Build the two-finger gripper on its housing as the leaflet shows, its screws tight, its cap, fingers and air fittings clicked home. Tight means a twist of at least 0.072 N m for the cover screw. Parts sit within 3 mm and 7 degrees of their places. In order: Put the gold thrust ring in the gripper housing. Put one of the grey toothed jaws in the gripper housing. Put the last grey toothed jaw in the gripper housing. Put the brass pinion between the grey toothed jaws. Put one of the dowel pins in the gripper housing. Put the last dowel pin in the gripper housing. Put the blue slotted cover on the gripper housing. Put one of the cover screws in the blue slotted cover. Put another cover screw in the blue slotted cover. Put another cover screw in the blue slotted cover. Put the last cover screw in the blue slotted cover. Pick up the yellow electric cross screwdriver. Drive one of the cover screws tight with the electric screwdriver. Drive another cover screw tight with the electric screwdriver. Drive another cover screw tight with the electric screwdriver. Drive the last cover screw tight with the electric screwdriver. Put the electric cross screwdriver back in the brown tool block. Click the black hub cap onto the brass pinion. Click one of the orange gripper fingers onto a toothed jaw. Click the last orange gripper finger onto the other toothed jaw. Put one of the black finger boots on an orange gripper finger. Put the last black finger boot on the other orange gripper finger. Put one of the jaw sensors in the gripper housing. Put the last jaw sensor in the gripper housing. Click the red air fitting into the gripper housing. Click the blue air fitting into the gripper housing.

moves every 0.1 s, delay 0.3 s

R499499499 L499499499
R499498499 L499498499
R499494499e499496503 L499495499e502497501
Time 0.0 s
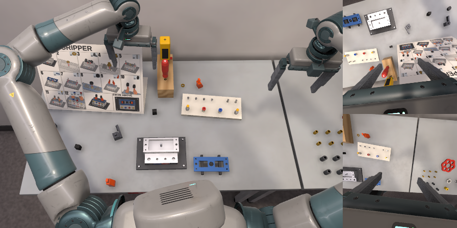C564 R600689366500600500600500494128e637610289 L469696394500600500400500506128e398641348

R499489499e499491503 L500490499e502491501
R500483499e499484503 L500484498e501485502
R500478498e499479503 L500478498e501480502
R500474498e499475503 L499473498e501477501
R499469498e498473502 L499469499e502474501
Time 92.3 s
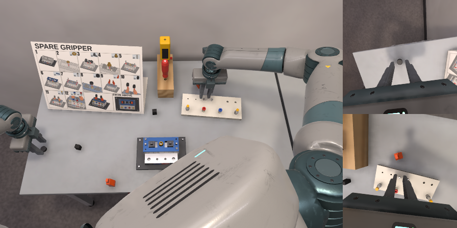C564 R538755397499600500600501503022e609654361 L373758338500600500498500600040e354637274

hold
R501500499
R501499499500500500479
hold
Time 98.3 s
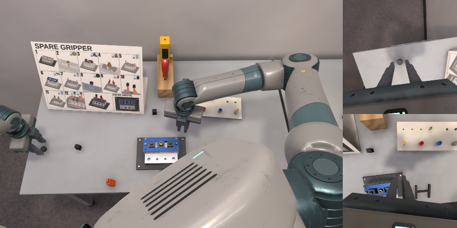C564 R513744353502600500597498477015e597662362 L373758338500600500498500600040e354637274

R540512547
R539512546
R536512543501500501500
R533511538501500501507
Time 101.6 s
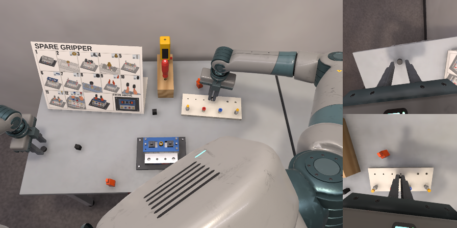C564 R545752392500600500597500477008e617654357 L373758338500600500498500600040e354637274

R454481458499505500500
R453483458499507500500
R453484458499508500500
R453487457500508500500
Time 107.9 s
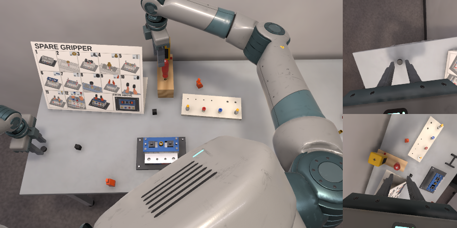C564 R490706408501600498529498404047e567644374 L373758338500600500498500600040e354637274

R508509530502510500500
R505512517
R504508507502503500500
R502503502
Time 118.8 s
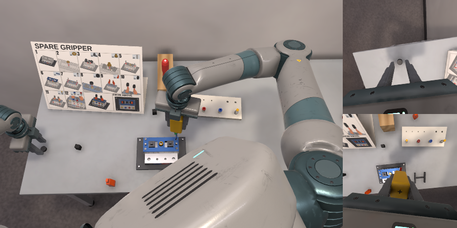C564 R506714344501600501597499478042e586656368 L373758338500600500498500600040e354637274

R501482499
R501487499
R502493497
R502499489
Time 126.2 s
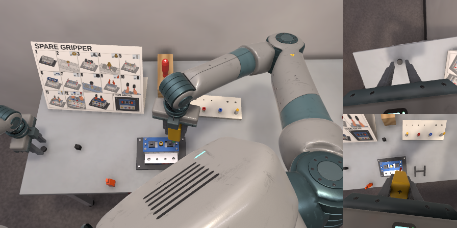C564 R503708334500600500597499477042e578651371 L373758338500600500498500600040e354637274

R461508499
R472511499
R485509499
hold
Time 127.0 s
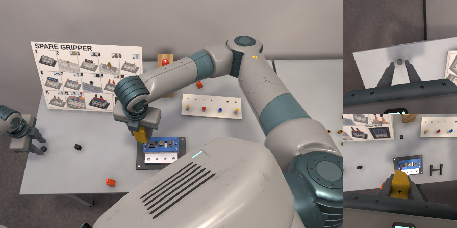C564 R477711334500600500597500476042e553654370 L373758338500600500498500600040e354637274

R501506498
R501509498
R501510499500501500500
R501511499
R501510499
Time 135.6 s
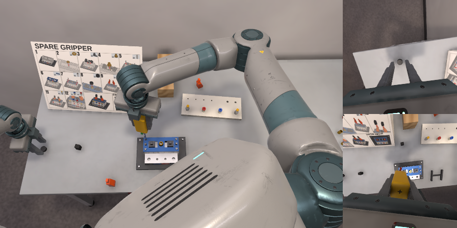C564 R477713343500600500597500476042e556649372 L373758338500600500498500600040e354637274

hold
hold
R501505499
hold
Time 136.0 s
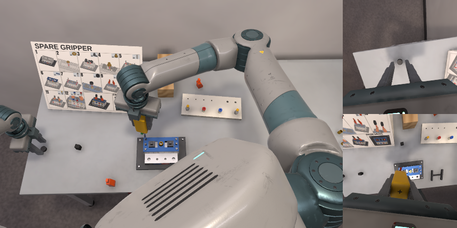C564 R477713343500600500597500475042e556650372 L373758338500600500498500600040e354637274

R501504499
hold
hold
R501504499
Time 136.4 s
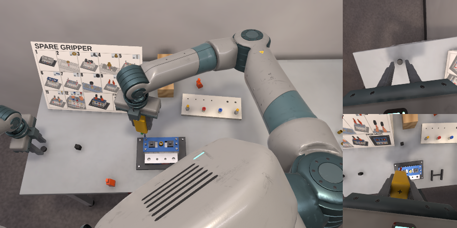C564 R477713343500600500597500475042e556650372 L373758338500600500498500600040e354637274

hold
hold
R501504498
R501504499500501501500
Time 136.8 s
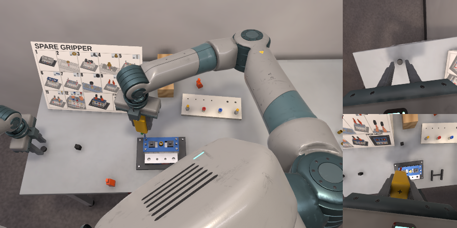C564 R477714343500600500597500475042e556650372 L373758338500600500498500600040e354637274

hold
R501504499
hold
hold
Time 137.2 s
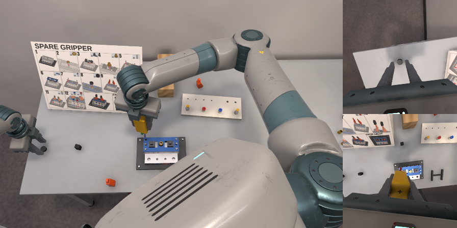C564 R477714343500600500597500475042e556650372 L373758338500600500498500600040e354637274

R501505498
hold
hold
R501504499
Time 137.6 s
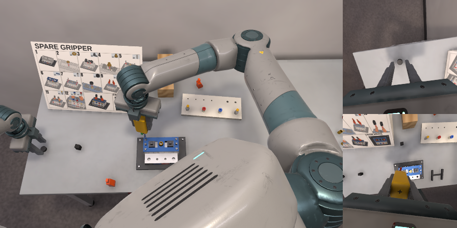C564 R477714343500600500597500475042e556650372 L373758338500600500498500600040e354637274

hold
hold
hold
R501498500500500500500
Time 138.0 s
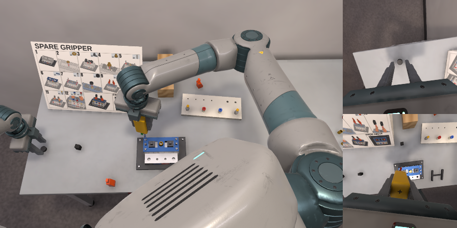C564 R477714343500600500597500475042e556650372 L373758338500600500498500600040e354637274

hold
hold
hold
hold
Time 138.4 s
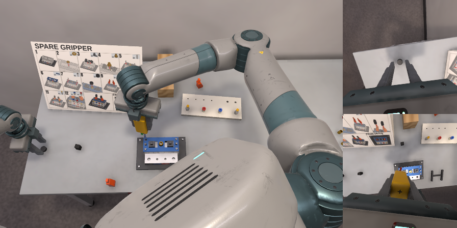C564 R477714343500600500597500477042e556650372 L373758338500600500498500600040e354637274

R501498499501501500500
R501497499501500500500
R502493499
R502490499
R502486499
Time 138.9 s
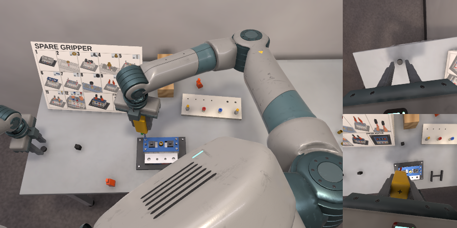C564 R477714343500600500597500478042e556650372 L373758338500600500498500600040e354637274

R501482499
R502486498
R502492501500501500500
R505492513499504500500
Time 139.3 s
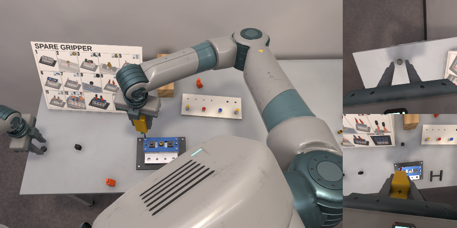C564 R477712344500600500597500477042e556649372 L373758338500600500498500600040e354637274

R509490527499509500500
R516486541500515501500
R523484549500519501500
R530484554501521501500
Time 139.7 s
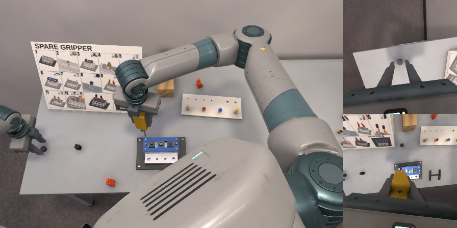C564 R477708346501600500597500475042e556647373 L373758338500600500498500600040e354637274

R534484554500522500500
R538485553501522500500e539487500
R540486552501522500500e539486499
R543488551501523500500e539489497
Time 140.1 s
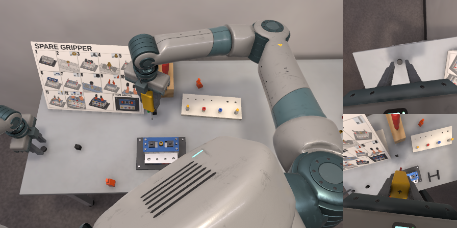C564 R485704363500600500589500454042e567643374 L373758338500600500498500600040e354637274

R543489550500523500500e536490496
R542489552500523500500e530491496
R538490554500522500500e522490497
R530493558501522500500
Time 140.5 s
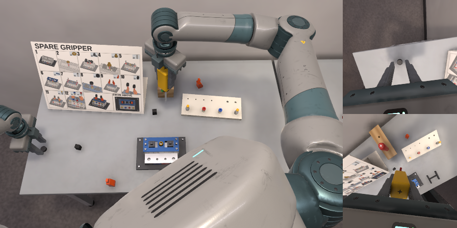C564 R498700381500600500573500432042e581639374 L373758338500600500498500600040e354637274

R519495560501522500500
R502499561501523500500
R487503560501523500500
R474507557501522500500
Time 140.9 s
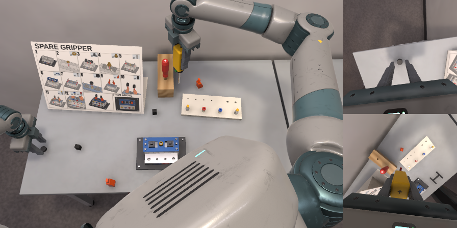C564 R510697401499600499552500415042e591636373 L373758338500600500498500600040e354637274

R467511552502521500500
R466516542502520500500e436501505
R470520533502518500500e440503502
R478522522502514500500e453505499
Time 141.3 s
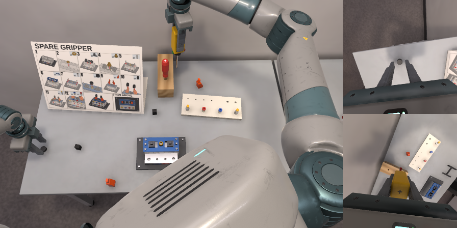C564 R506699422499600498527499404042e580636375 L373758338500600500498500600040e354637274

R487522512502511500500
R494515504
R498507500501503500500
hold
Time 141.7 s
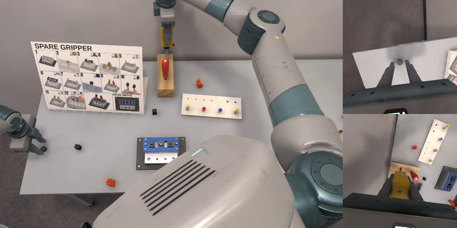C564 R496707433499600499507499400042e561636376 L373758338500600500498500600040e354637274

hold
hold
hold
hold
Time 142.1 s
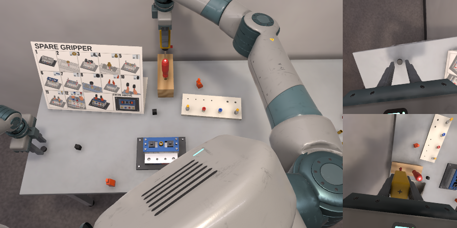C564 R495710434499600500503500400042e558638375 L373758338500600500498500600040e354637274

R501503500
R501510500
R501521500
R501529499
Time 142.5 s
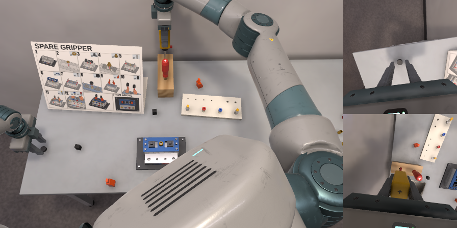C564 R495710434500600500503500400042e558638375 L373758338500600500498500600040e354637274

R501534499
R501533499
R501527499
R501519498
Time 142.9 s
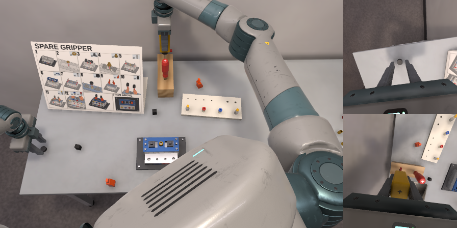C564 R494716435500600500503500400042e556642374 L373758338500600500498500600040e354637274

R502511498
hold
hold
hold
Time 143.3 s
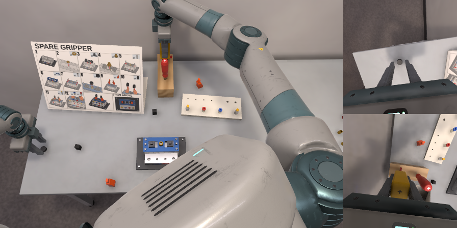C564 R494727435500600500503500400042e553647373 L373758338500600500498500600040e354637274

L501505499
L501511499
L501514499
L501512499
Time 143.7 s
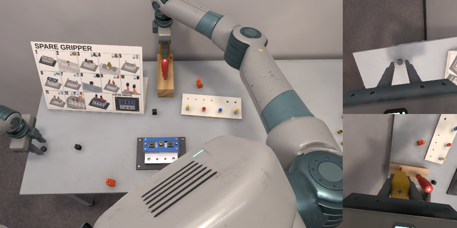C564 R495728435500600500503500400042e553648372 L373758338500600500498500600040e354637274

L501507500
hold
hold
hold
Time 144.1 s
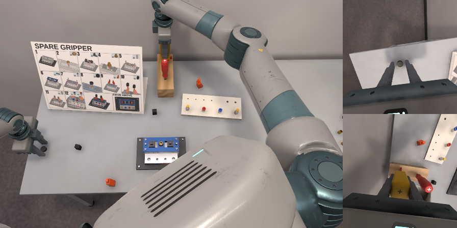C564 R495728435500600500503500400042e553648372 L372762338500600500498500600040e355639275

R501499499500500500518 L501498499500500500474
hold
hold
hold
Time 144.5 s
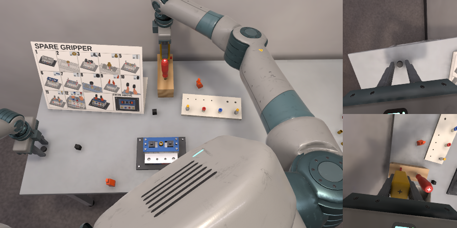C564 R495728435500600500503500400042e553648372 L373763338500600500498500600038e356640275

hold
hold
L501499499500500500490
R502498498 L503497499
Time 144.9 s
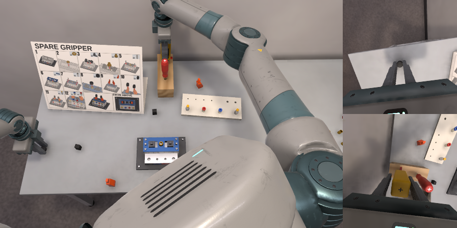C564 R494728435500600500503500400060e553648372 L372763338500600500498500600021e355640275

R502489499 L510489499
R502478499 L521479499
R501466499e502481505 L538473499
R502459498 L551472499
R502453498 L561475499e508490521
R504450499 L565477499500500500500
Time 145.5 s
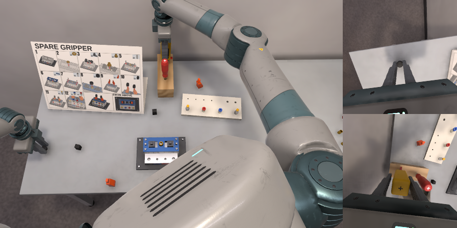C564 R494727435500600500503500400060e554647373 L374762338500600500498500600021e355639275

R515454502 L566480500
R530464504 L567482499
R546488505 L567483499
R554514503 L569484499
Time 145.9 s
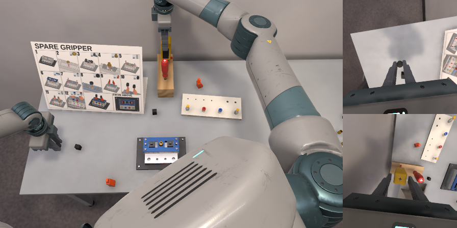C564 R495713435500600501503501400060e557639375 L391753338500600500498500600021e356635279

R555536497499496500500e541519495 L569485499e527502538
R550545491500491500494e541522492 L569486499
R543549482500486500500 L568487499
R537551474500483500500 L568488499
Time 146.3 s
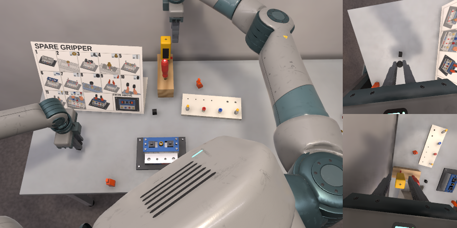C564 R505703436500600501503501400060e569636376 L414747338500600500498500600021e362635289

R531551467500482500500 L568490498
R527550464500482500493 L568490499
R522546464500484500500 L568492499
R518541467500486500493e521518488 L569493499e550510537
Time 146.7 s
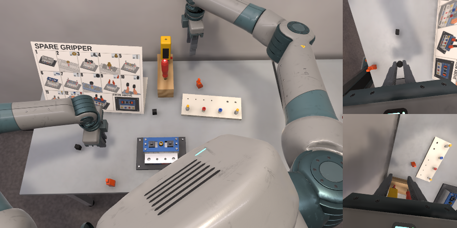C564 R522719433500600500514500401054e584644372 L437742338500600500498500600021e373637303

R512533473500488500500 L568497498e553511535
R508526479499490500500 L566499499e553512531
R505515487 L559503499e550514525
R502507493 L551506499e545515519
